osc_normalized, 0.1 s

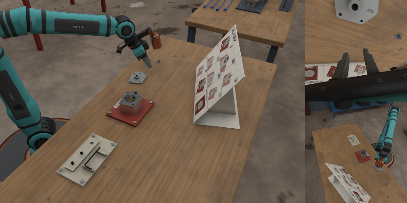R 404 458 102, 34 36 -87, -73 68 0, 32. Camera 1056 -419 815, -44 61 -66, 81 59 1

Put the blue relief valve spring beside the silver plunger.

[-0.047, 0.132, -0.010, 0.004, -0.002, 0.050, 0.42]
